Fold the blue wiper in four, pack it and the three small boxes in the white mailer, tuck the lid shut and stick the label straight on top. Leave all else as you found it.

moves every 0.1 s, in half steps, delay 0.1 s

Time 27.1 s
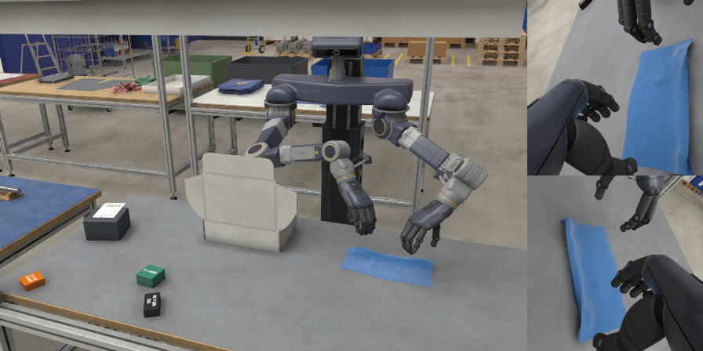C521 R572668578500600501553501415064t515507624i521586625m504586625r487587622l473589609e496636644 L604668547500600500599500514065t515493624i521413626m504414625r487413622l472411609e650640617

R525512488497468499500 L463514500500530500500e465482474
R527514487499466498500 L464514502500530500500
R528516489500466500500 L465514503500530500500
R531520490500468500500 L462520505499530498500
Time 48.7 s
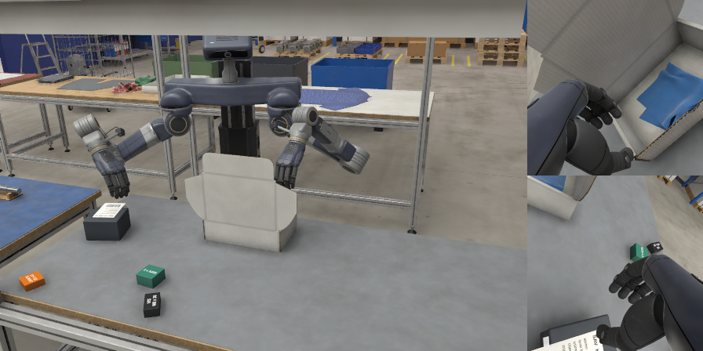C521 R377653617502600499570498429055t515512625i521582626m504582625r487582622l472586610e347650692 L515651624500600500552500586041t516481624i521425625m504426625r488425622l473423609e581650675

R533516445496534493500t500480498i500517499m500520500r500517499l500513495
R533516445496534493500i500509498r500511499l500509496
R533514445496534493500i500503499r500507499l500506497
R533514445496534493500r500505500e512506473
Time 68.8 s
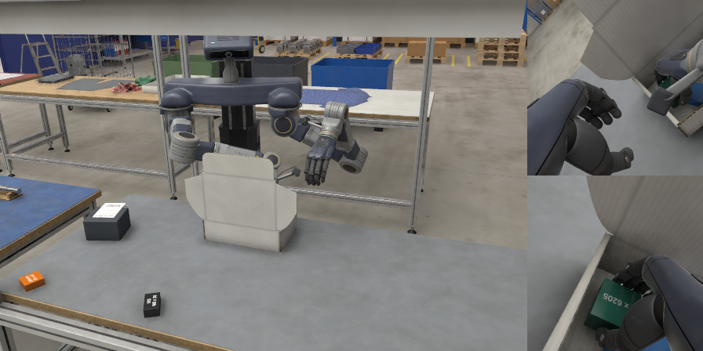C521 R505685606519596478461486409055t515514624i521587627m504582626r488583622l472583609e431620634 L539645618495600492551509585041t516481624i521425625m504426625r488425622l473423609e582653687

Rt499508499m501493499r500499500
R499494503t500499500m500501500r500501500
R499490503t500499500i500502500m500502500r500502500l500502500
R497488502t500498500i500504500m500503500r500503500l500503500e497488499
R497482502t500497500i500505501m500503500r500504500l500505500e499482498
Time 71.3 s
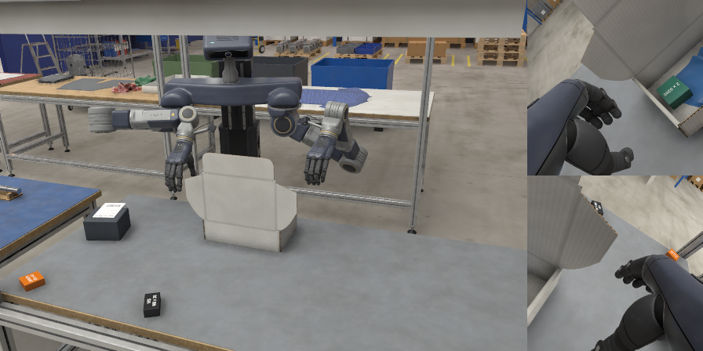C521 R422652632510599489463493407096t515490624i521604625m504604625r488605621l473600605e348605670 L539645618495600492551509585041t516481624i521425625m504426625r488425622l473423609e582653687

R392500517505500504500e431544660
R392498517505500504500e456550662
R391498515503500505500e478562654
R393500514503500505500
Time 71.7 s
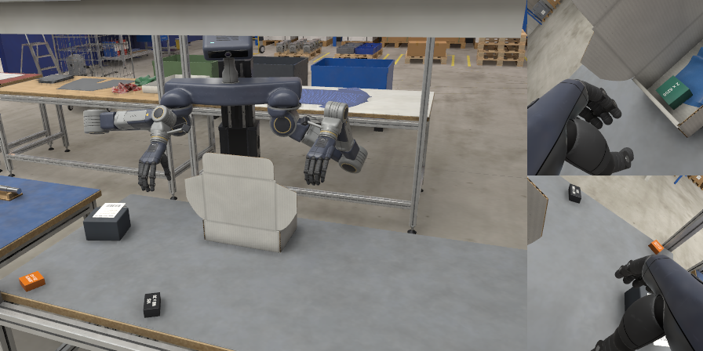C521 R401651635508599491464495407096t515490624i521604625m504604625r488605621l473600605e338617705 L539645618495600492551509585041t516481624i521425625m504426625r488425622l473423609e582653687

R392500512504500503500
R392502508505500504500
R391504501e522526577
R394504495503500505500
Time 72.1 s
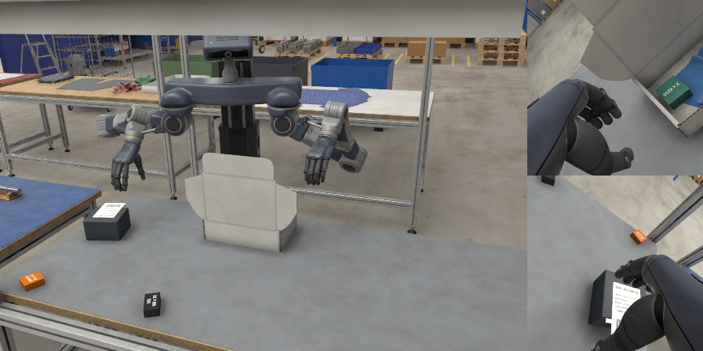C521 R378652637505600494464497407096t515490624i521604625m504604625r488605621l473600605e341626728 L539645618495600492551509585041t516481624i521425625m504426625r488425622l473423609e582653687

R394504491505500504500
R395506485505500504500
R395508481503500505500e501504502
R395508481503500505500e498498497
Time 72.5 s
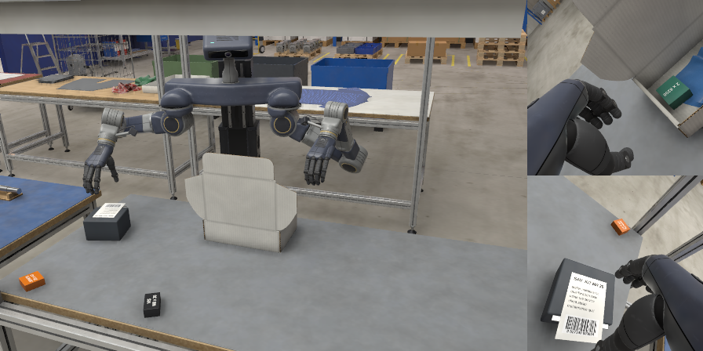C521 R354653634503600498464499407096t515490624i521604625m504604625r488605621l473600605e343629732 L539645618495600492551509585041t516481624i521425625m504426625r488425622l473423609e582653687

R399508483503500505500e496498489
R416506485502500503500e495498487
R439504488
R468500495
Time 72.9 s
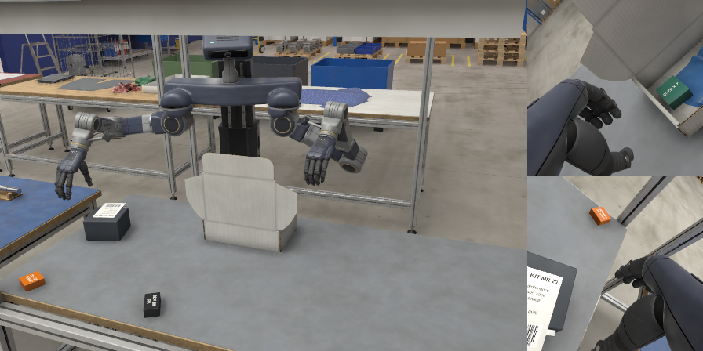C521 R334655630501600500464500407096t515490624i521604625m504604625r488605621l473600605e342628729 L538645618495600492551509585041t516481624i521425625m504426625r488425622l473423609e582653687

R493498499499500503500
hold
hold
hold
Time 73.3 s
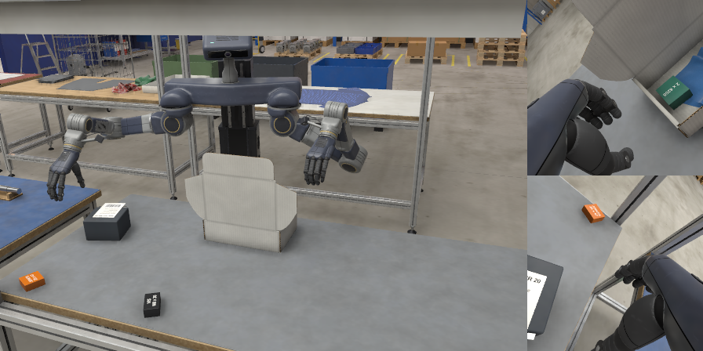C521 R331655629500600500464500407096t515490624i521604625m504604625r488605621l473600605e342628729 L539645618495600492551509585041t516481624i521425625m504426625r488425622l473423609e582653687

hold
B500500503
B499498512
B497496524
R499500503 B496494537
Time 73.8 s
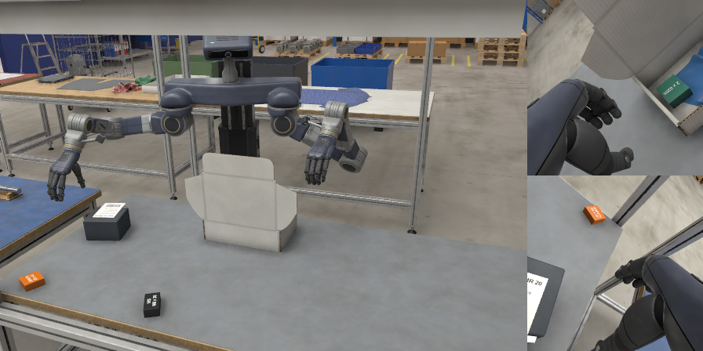C521 R333655626500600500467500406096t515490624i521604625m504604625r488605621l473600605e341629725 L541645620496600492549509587041t516481624i521425625m504426625r488425622l473423609e583653692

B495492548
B494490558
B493488565
B493487571
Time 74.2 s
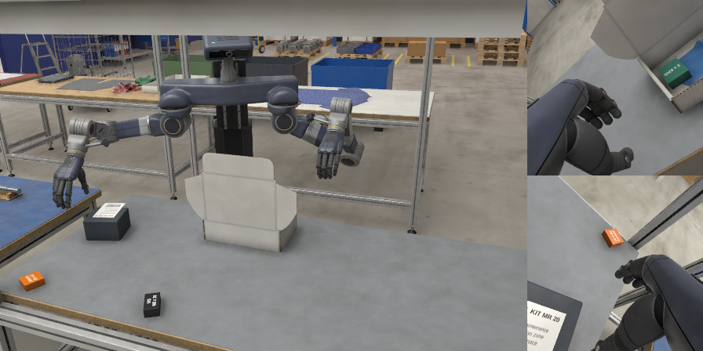C521 R346655609500600500482500402096t515490624i521604625m504604625r488605621l473600605e338629706 L552645636497600492535509593041t516481624i521425625m504426625r488425622l473423609e582653715

B493487574
B492487575
B492487574
B493488570
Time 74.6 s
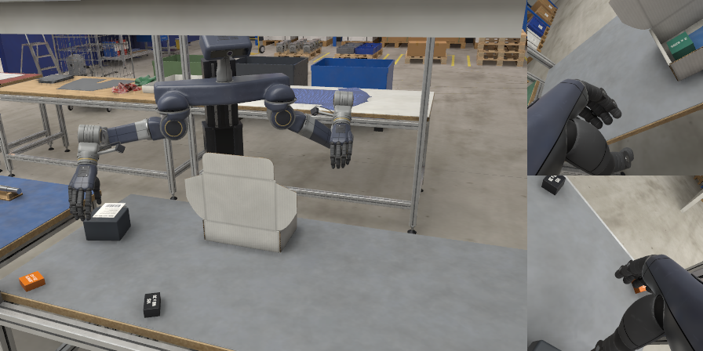C521 R368656589500600500504500400096t515490624i521604625m504604625r488605621l473600605e339629681 L563645660499600491513509599041t516481624i521425625m504426625r488425622l473423609e575653745

B494489564
B495491556
B495492546
R501498502 B496494535
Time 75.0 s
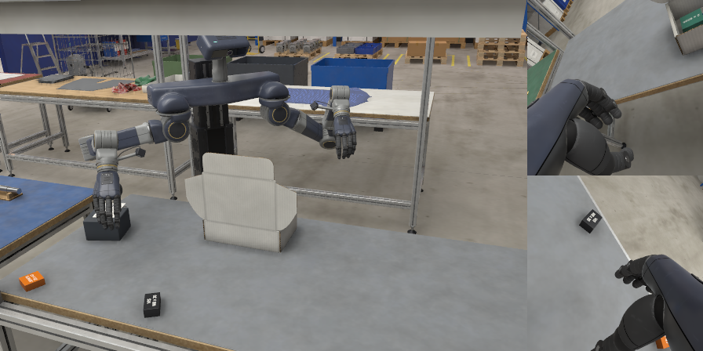C521 R390656575500600500523500403096t515490624i521604625m504604625r488605621l473600605e344629662 L569645682500600491495509599041t516481624i521425625m504426625r488425622l473423609e565653766

R499498503500500500500 B498496523
R499498503
hold
hold
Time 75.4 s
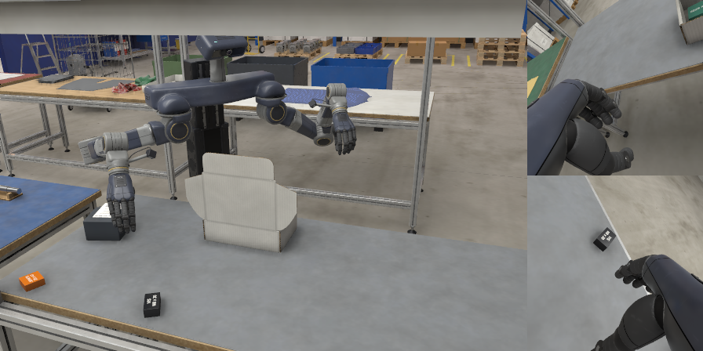C521 R398655572500600500528500404096t515490624i521604625m504604625r488605621l473600605e346628658 L569645689501600491489509599041t516481624i521425625m504426625r488425622l473423609e563653770

hold
hold
hold
hold
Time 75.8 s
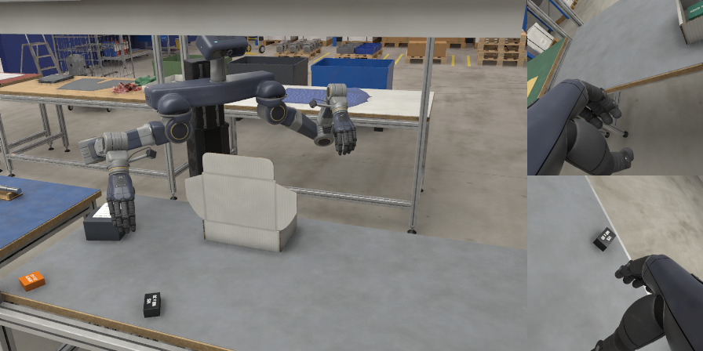C521 R397655572500600500528500404096t515490624i521604625m504604625r488605621l473600605e346628658 L569645689501600491489509599041t516481624i521425625m504426625r488425622l473423609e563653770

R479504496497496504500
R456508490497492506500
R434512484495488507500
R419516479492484511500e496512521
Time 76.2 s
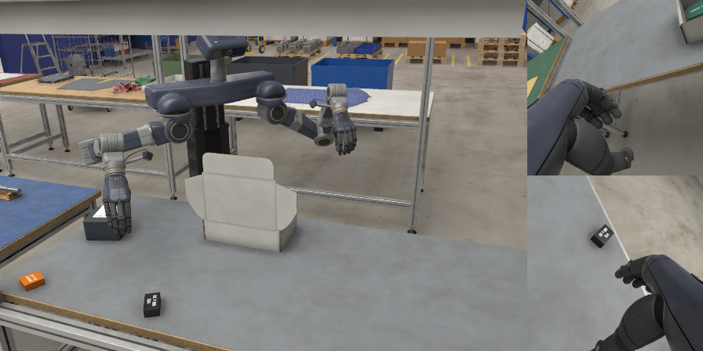C521 R389657570496600498533499406096t515490624i521604625m504604625r488605621l473600605e346631660 L569645689501600491489509599041t516481624i521425625m504426625r488425622l473423609e563653770

R412518478493484513500e496510518
R412518478493484513500e498510513
R412518478492482514500e499508510
R412516478492482514500
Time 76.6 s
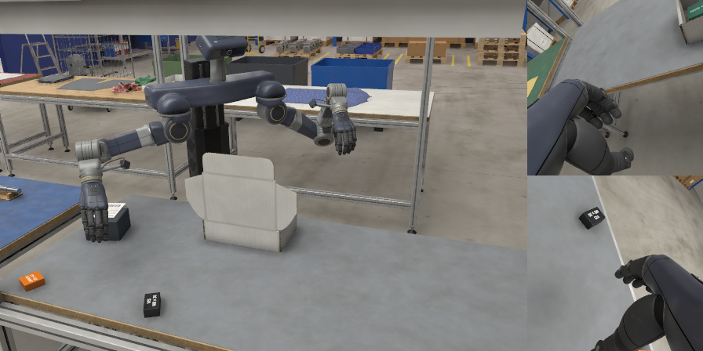C521 R372661565489599492544498410096t515490624i521604625m504604625r488605621l473600605e345632663 L569645689501600491489509599041t516481624i521425625m504426625r488425622l473423609e563653770

R413516480492484514500
R415518479491484512500
R414518477493482513500
R412518478493482513500e505496481
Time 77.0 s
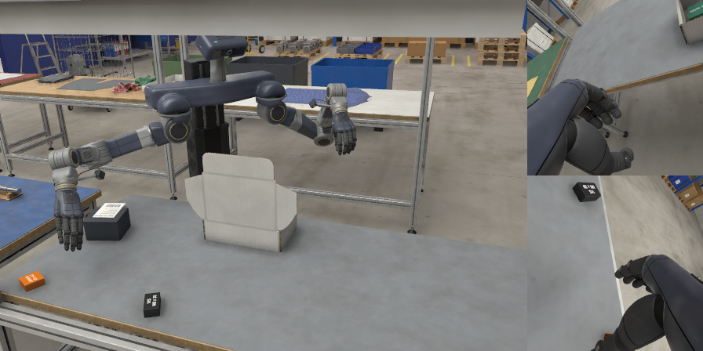C521 R352665560481597485555498417096t515490624i521604625m504604625r488605621l473600605e346635661 L569645689501600491489509599041t516481624i521425625m504426625r488425622l473423609e563653770

R412518478492484514500
R415516479492484514500
R429514484492486511500
R448510488494490510500
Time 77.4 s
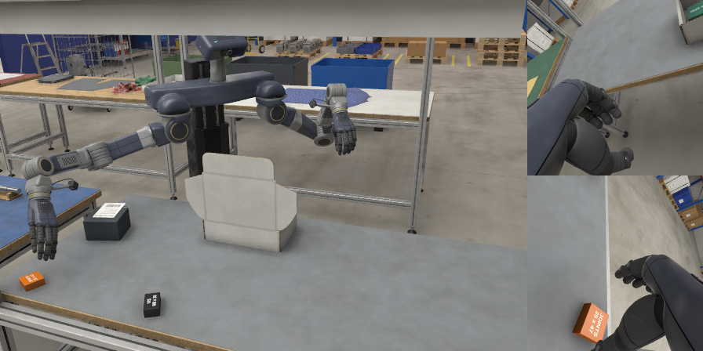C521 R333669554475594477565499424096t515490624i521604625m504604625r488605621l473600605e348634655 L569645689501600491489509599041t516481624i521425625m504426625r488425622l473423609e563653770

R472504495
hold
hold
R499498503500500500500
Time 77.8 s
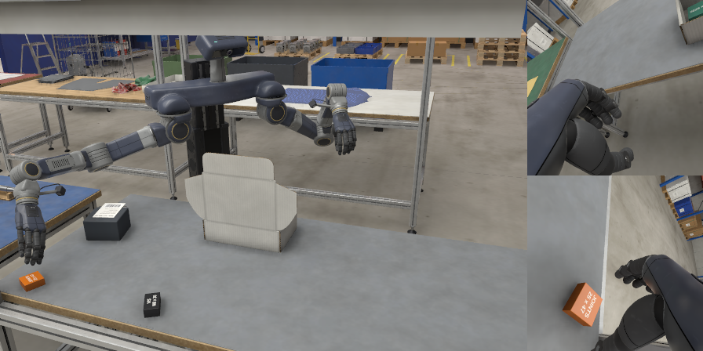C521 R328670553472593474568500427096t515490624i521604625m504604625r488605621l473600605e349633653 L569645689501600491489509599041t516481624i521425625m504426625r488425622l473423609e563653770

hold
hold
hold
hold
R502496503
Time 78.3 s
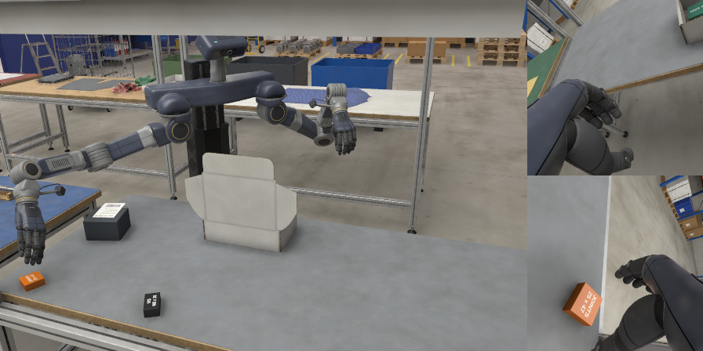C521 R328670553473593475568500427096t515490624i521604625m504604625r488605621l473600605e349633653 L569645689501600491489509599041t516481624i521425625m504426625r488425622l473423609e563653770

hold
hold
hold
R500520491t500507501i500492501m500495500r500494500l499495503
R500542479
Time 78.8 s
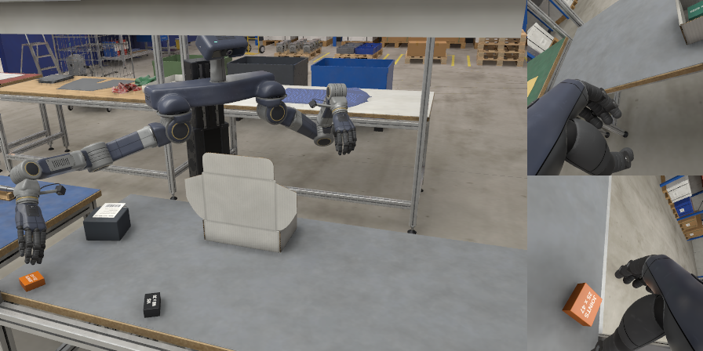C521 R328670553472593475568500427096t515490624i521603625m504604625r488605621l473600605e350634652 L569645689501600491489509599041t516481624i521425625m504426625r488425622l473423609e563653770

R501562474t500506500m500495500r500494500
R502568476t500504500i500496500m500495500r500494500l500497501e521516472
R502558487t500504500i500496500m500495500r500494500
R499538498t500505500i500496500m500495500r500494500l500495502
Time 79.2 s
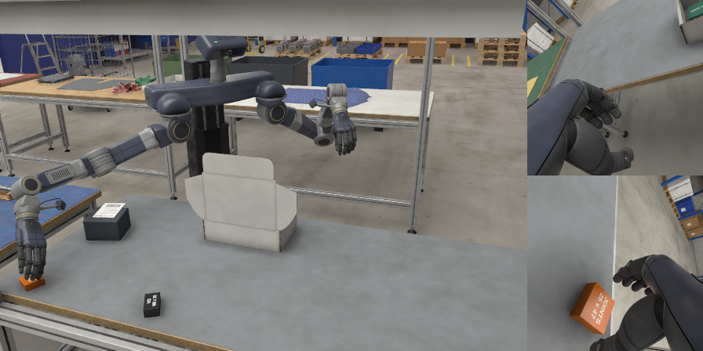C521 R329685547473593475568500427080t515499625i521593626m504596625r488595621l472593608e354637646 L569645689501600491489509599041t516481624i521425625m504426625r488425622l473423609e563653770

R499518503t500504500i500496500m500495500r500494500l500490502
Rt500504500i500496500m500495500r500494500l500491501
Rt500504500i500496500m500495500r500494500
Rt500504500i500496500m500495500r500495500l500496500
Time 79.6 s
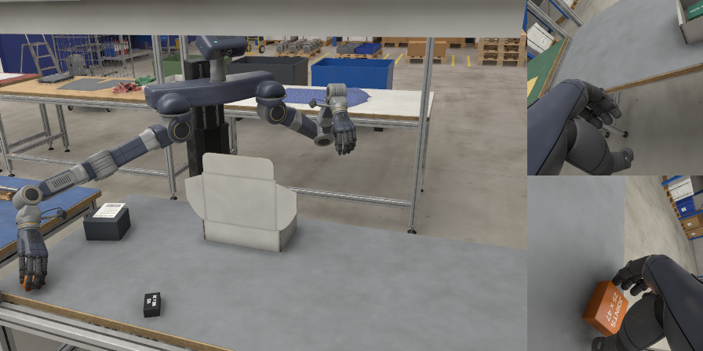C521 R328688547473593475568500427071t515504625i521589626m504591625r488588621l473583609e354639646 L569645689501600491489509599041t516481624i521425625m504426625r488425622l473423609e563653770

Rt500504500i500496500m500495500r500495500l500495500
Rt500504500i500496500m500495500r500495500l500495500
Rt500504500i500496500m500495500r500495500l500496500
Rt500504500i500496500m500495500r500495500l500495500
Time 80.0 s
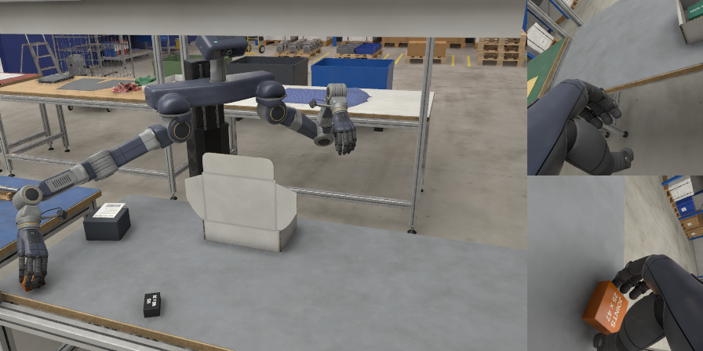C521 R328688547473593475568500427060t515509625i521584626m504584625r488582621l473578609e354639646 L569645689501600491489509599041t516481624i521425625m504426625r488425622l473423609e563653770

Rt500504500i500495500m500495500r500495500l500495500
Rt500504500i500495500m500495500r500495500l500495500
Rt500504500i500495500m500495500r500495500l500495500
Rt500501500i500499500m500501500r500498500l500503500
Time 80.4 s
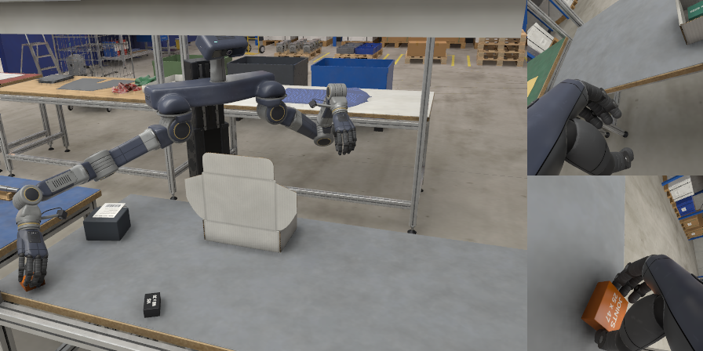C521 R328688547473593475568500427051t515512625i521578626m504578625r488575621l473571609e354639646 L569645689501600491489509599041t516481624i521425625m504426625r488425622l473423609e563653770

Rt501509499i500497499m500499499
Rt501518498i500493499m500497499
Rt501521497i500490499m500494499
R501498502i500489499
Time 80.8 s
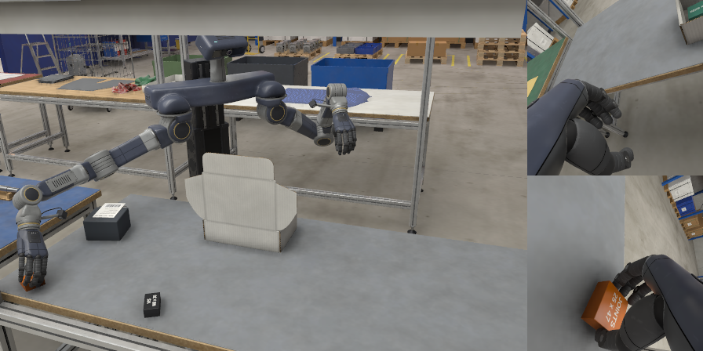C521 R328688547472593475568500427049t515515624i521579625m504579625r488575621l473576609e354639646 L569645689501600491489509599041t516481624i521425625m504426625r488425622l473423609e563653770

R502494503t501520497i500486498m500492499r500497500l500498500
R502480508
R506462515
R523446521500498500500t501521496i500487498r500497499
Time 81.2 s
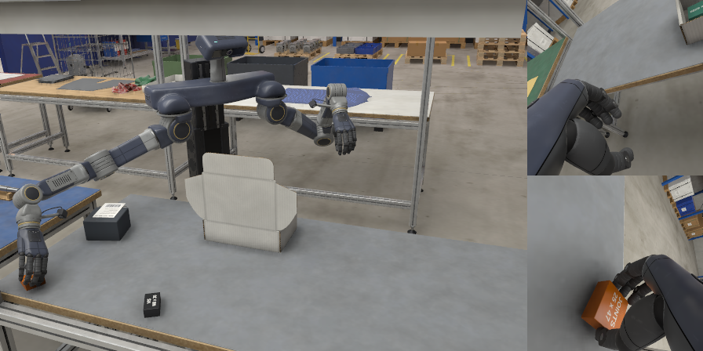C521 R329685548473593475568500427049t515514625i521578626m504578625r488574622l473574609e353638649 L569645689501600491489509599041t516481624i521425625m504426625r488425622l473423609e563653770

R543442528500496500500
R568454531500496500500e479502548
R587472532500494500500e482508546
R593482531500494500500e489512538
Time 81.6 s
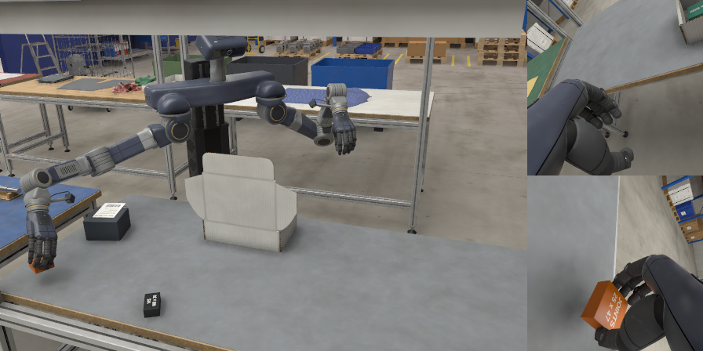C521 R343675554473592474570500429049t516514624i521578626m504578625r488574621l473574609e348639659 L569645689501600491489509599041t516481624i521425625m504426625r488425622l473423609e563653770

R594484530499494498500e492510532
R594486530501492497500e495506524
R594486530502492499500e497504515
R594484530500494500500t499521496r500498500e499502510
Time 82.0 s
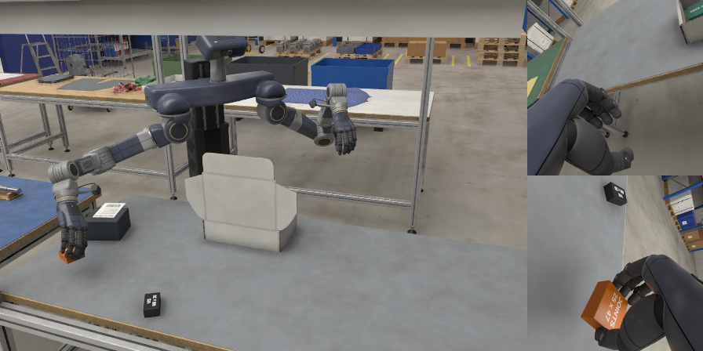C521 R361672560474593472573500432049t516514624i521578626m504578625r488574621l473574609e347640664 L569645689501600491489509599041t516481624i521425625m504426625r488425622l473423609e563653770

R594484530499494498500e499504507
R593484531499492498500
R590484530500492500500
R577488523e500492488
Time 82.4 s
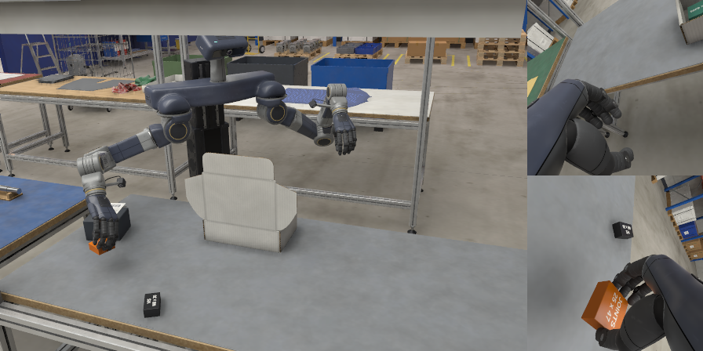C521 R382669566476592470577500436049t515514624i521578626m504578625r488574622l473574609e347641665 L569645689501600491489509599041t516481624i521425625m504426625r488425622l473423609e563653770

R555492517502496499500e499488489
R529494511
hold
hold
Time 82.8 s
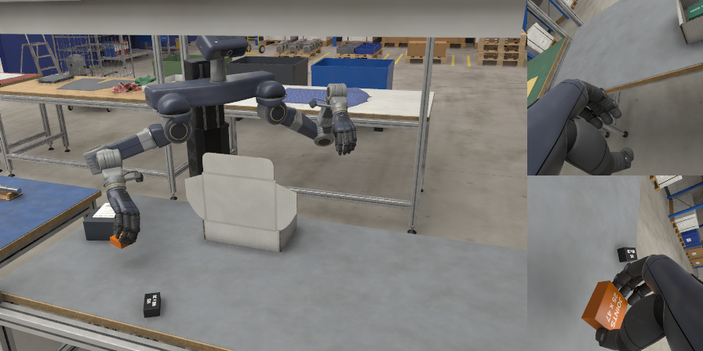C521 R392667569476593471578500438049t515514624i521578626m504578625r488574622l473574609e347640664 L570645689501600491489509599041t516481624i521425625m504426625r488425622l473423609e563653770

R498498501
hold
hold
B498502500
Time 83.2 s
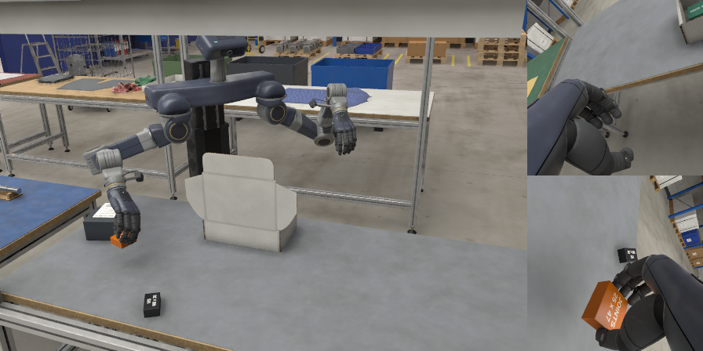C521 R392667569477593471578500438049t515514624i521578626m504578625r488574622l473574609e347640664 L569645689501600491489509599041t516481624i521425625m504426625r488425622l473423609e563653770

B493509500
B486518500
B478528500
B472536500
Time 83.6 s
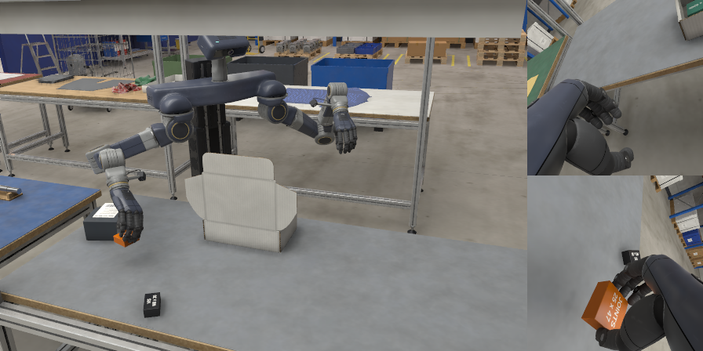C521 R395668577477593471578500438049t515514624i521578626m504578625r488574622l473574609e350640672 L572645697501600492489509599041t516481624i521425625m504426625r488425622l473423609e566653779

B467542500
B463546500
B461549500
B461551500
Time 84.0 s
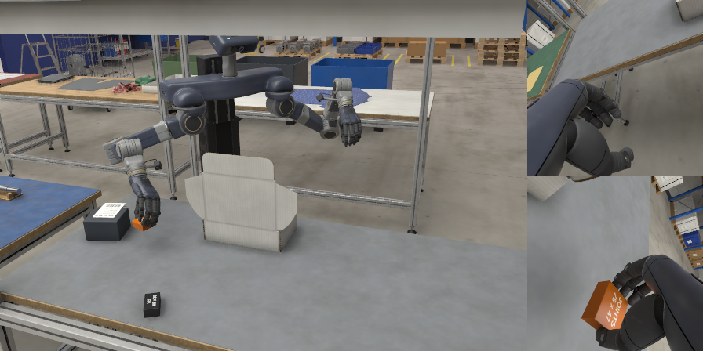C521 R404667601477593471578500438049t515514624i521578626m504578625r488574622l473574609e359640696 L581645721501600491489509599041t516481624i521425625m504426625r488425622l473423609e575653803

B462550500
B463546500
B467541500
Rt501521496i499488498r500497499 B472535500
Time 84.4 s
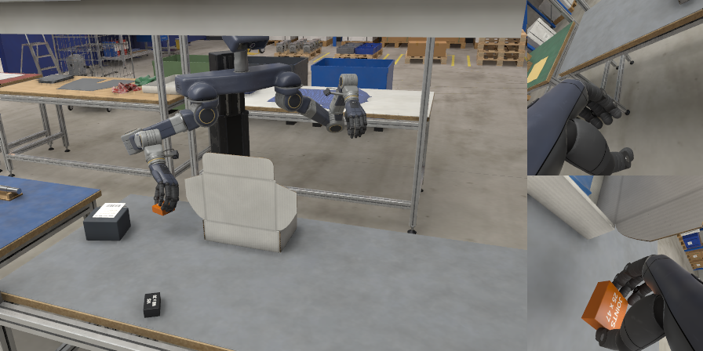C521 R413667626476593470578500438049t515514624i521578626m504578625r488574622l473574609e368640720 L591645746501600491489509599041t516481624i521425625m504426625r488425622l473423609e584653827

B479527500
B486518500
B493509500
hold
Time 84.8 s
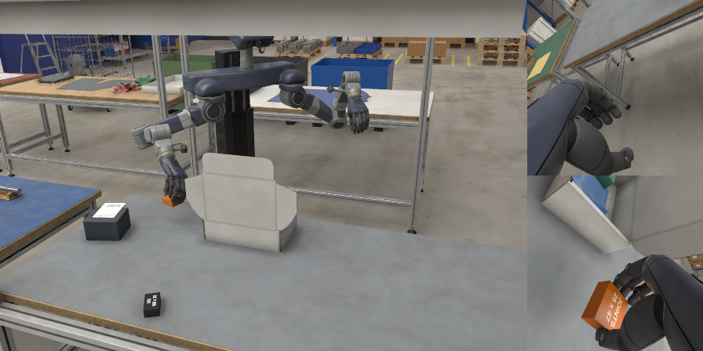C521 R417667636476593470578500438049t515514624i520578625m504578625r487574621l473574609e372640730 L595645756501600491489509599041t516481624i521425625m504426625r488425622l473423609e588653837

hold
hold
hold
hold
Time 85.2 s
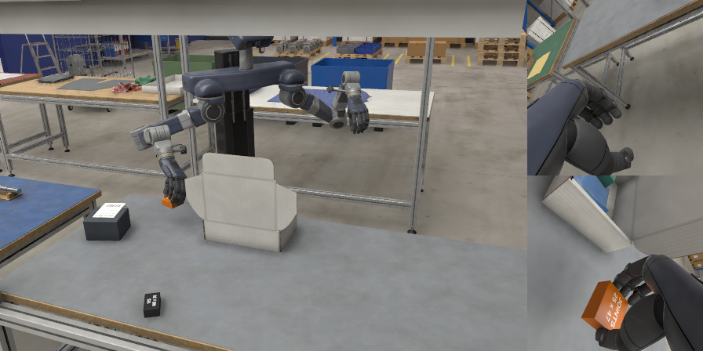C521 R417668635477593471578500438049t515514624i520578625m504578625r487574621l473574609e372640730 L594645755501600491489509599041t516481624i521425625m504426625r488425622l473423609e588653837

R522492499500496500500
R546488493500490500500
R571484488500484500500
R588480485500480500500
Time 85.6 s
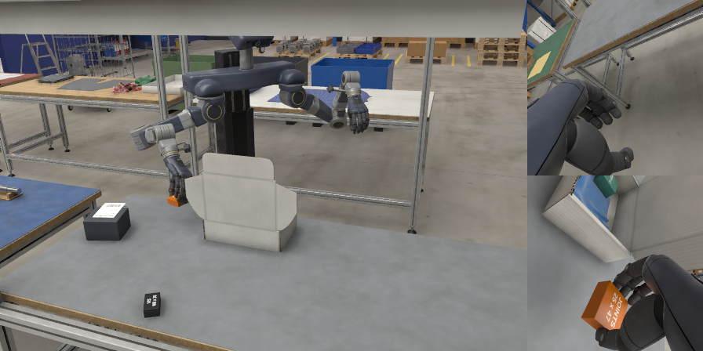C521 R426665634479593469582500443049t515514624i520578625m504578625r487574621l473574609e374638724 L595645756501600491489509599041t516481624i521425625m504426625r488425622l473423609e588653837

R595482481500482500500e525480434
R595484477499484498500e529478433
R593490473499486498500
R592492467498488501500
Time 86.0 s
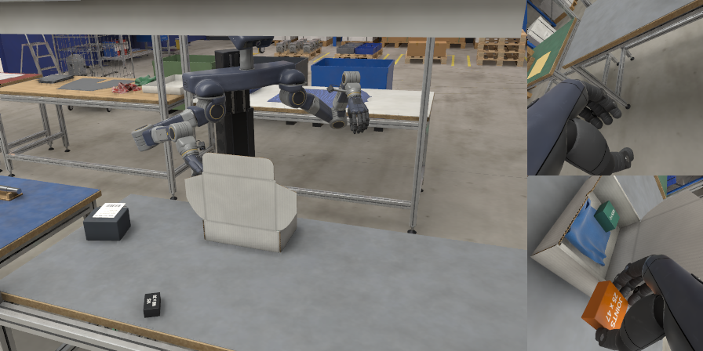C521 R447662628483593467589500454049t515514624i520578625m504578625r487574621l473574609e381634709 L595645756501600491489509599041t516481624i521425625m504426625r488425622l473423609e588653837

R591496463498490501500
R591498463499492498500e557486434
R591498463499492498500e560486439
R587500463499492498500e566490442
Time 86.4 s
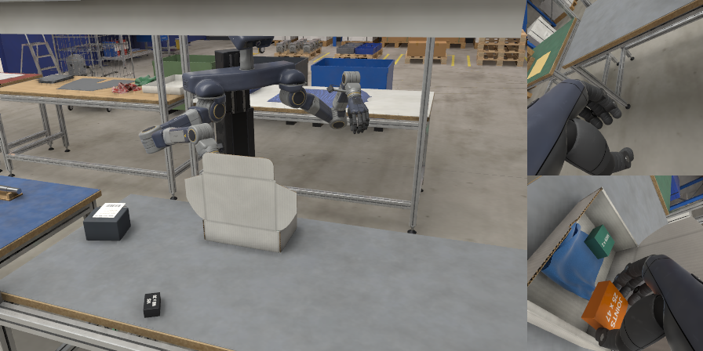C521 R468662620485593466592500461049t515514624i520578625m504578625r487574621l473574609e393631694 L595645756501600491489509599041t516481624i521425625m504426625r488425622l473423609e588653837

R579514465497494499500e563498453
R566534470498494501500e553510468
R539560483e535526485
R511578496e514542504
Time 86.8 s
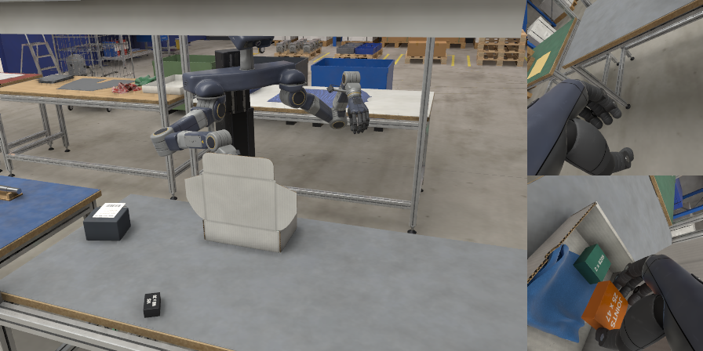C521 R482670613486593465593501464049t515514624i520578625m504578625r487574621l473574609e405633687 L595645756501600491489509599041t516481624i521425625m504426625r488425622l473423609e588653837

R498576501e505540509
R496562500499500498500e501534511
R497544502e502526508
R499528503e502514503
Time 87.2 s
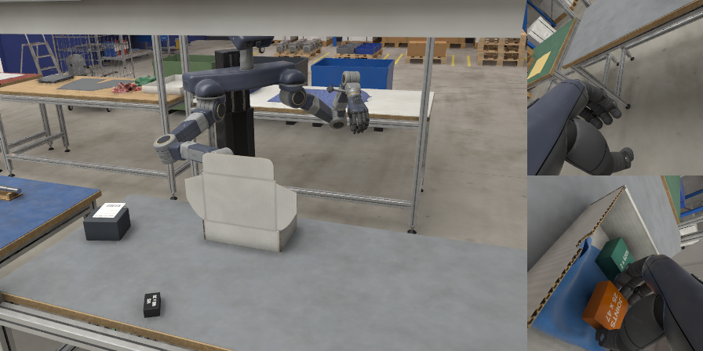C521 R482684613487593465593500464049t515514624i520578625m504578625r487574621l473574609e405641689 L595645756501600491489509599041t516481624i521425625m504426625r488425622l473423609e588653837

R498512501
hold
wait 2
Rt499521496
hold
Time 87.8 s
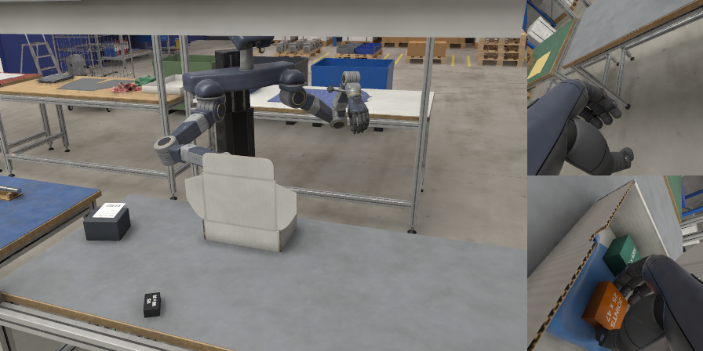C521 R482686613487593465593500464049t515514624i520578625m504578625r487574621l473574609e405641689 L595645756501600491489509599041t516481624i521425625m504426625r488425622l473423609e588653837

R498498501
hold
hold
R498496501t500516498i500491499m501494499r501498500
R498494501t500505500i500497500m500498500r500499500
